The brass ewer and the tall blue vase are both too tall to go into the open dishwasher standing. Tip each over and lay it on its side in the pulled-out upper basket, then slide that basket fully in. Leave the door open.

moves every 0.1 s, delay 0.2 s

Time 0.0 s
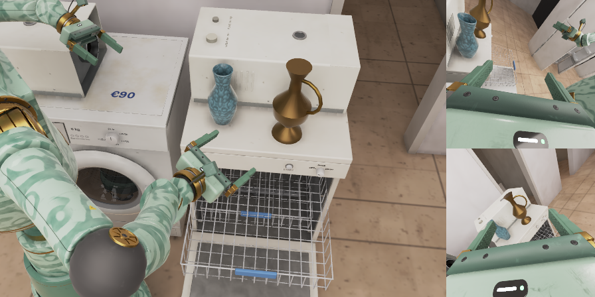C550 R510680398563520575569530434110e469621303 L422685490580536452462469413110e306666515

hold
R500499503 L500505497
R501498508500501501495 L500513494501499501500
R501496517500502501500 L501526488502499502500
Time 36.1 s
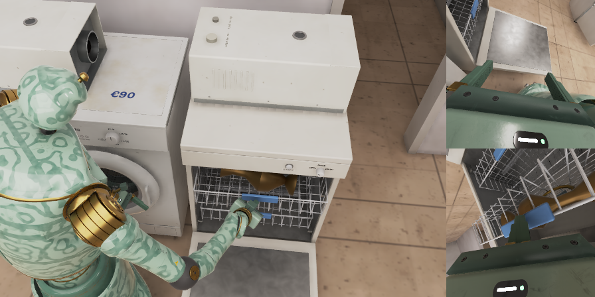C550 R535834466539551576419479556000e477776369 L427850451575561473479484404110e321784468

R500501538501499500500
R499500533
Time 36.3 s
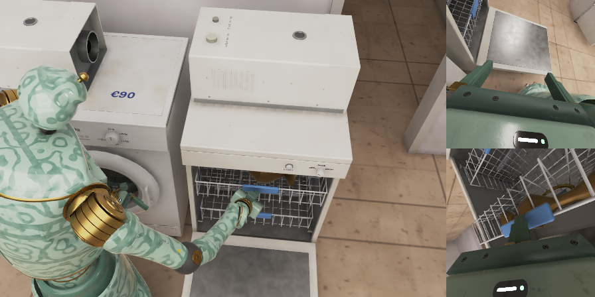C550 R536834477540550577420479556000e478775380 L427850451575561473479484404110e321784468

R499500527
R499500520500499500500
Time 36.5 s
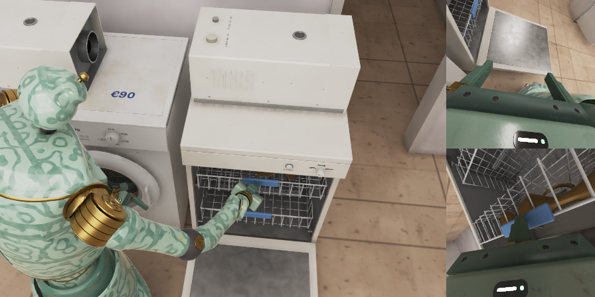C550 R537834484540549577420479556000e480772389 L427850451575561473479483404110e321784468

R499498514
R499498509500499500500
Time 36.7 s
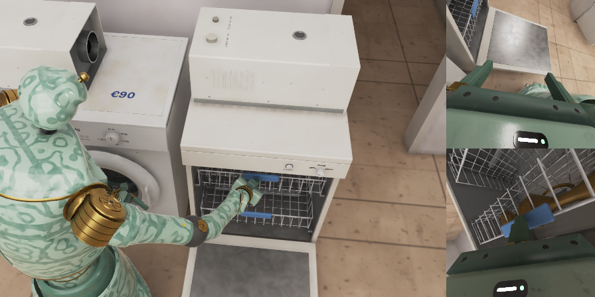C550 R537835490540549577420479556000e482767396 L427850451575561473479483404110e321784468

hold
hold
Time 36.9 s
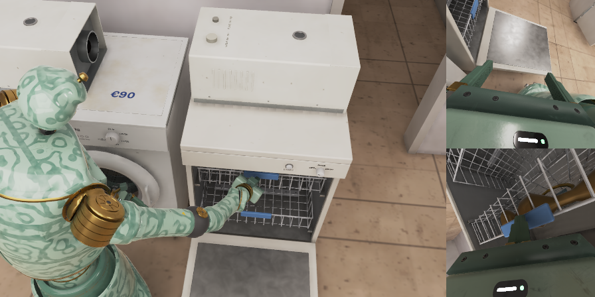C550 R538835491540549577420479556000e483764401 L427850451575560473479484404110e321784468

R496499504
R493498499500499501500e492518481
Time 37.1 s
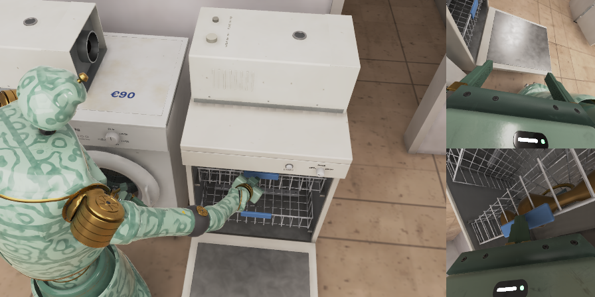C550 R538835491540549577419479555000e483764401 L427850451575561473479484404110e321784468

R491496488e481530468
R493493473e476533458
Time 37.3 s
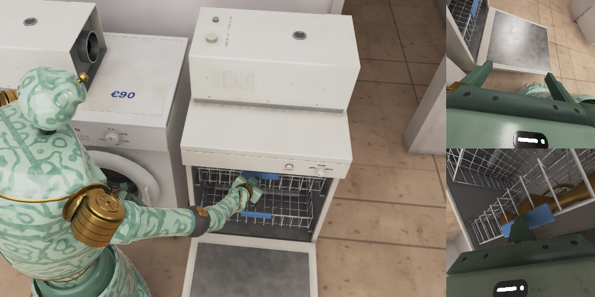C550 R538835491540549577419479555000e483765400 L427850451575561473479483404110e321784468

R498492459500501499513e479527452
R497492455e485519449
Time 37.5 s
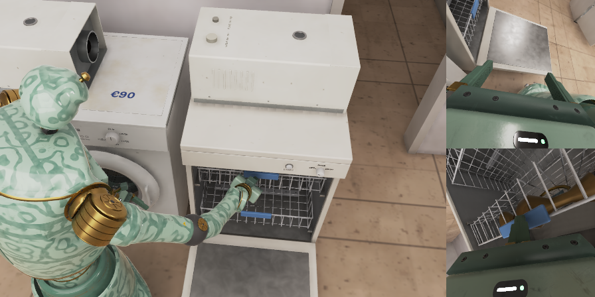C550 R535834491538550578419478554000e480771394 L427851452575561473479483404110e321784468

R494492455500500499530
R492491457500500499500
